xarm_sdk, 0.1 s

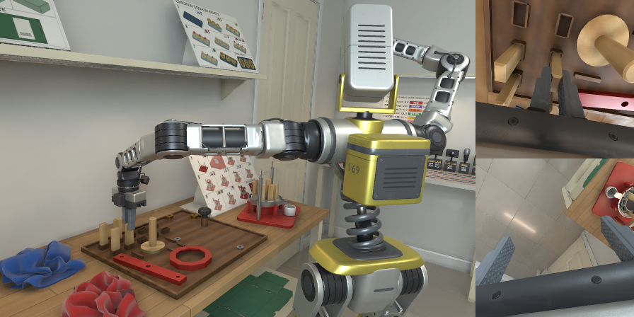R 378 -244 518, 0 0 -100, 0 100 0, 110. L 291 639 84, 0 0 -100, -76 -65 0, 11. Base. Camera -788 583 522, 95 -26 -20, -26 -97 4
right.set_servo_cartesian([378.0, -244.2, 517.6, 180.0, 0.0, 180.0])
right.set_gripper_position(850)
left.set_servo_cartesian([291.3, 639.2, 84.3, -179.8, 0.1, -49.1])
left.set_gripper_position(84)
base.move(0.0, 0.0, 0.0)

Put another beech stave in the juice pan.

left.set_servo_cartesian([291.4, 639.2, 95.3, -179.8, 0.1, -49.2])
left.set_gripper_position(0)
base.move(-0.1, 0.0, 0.0)
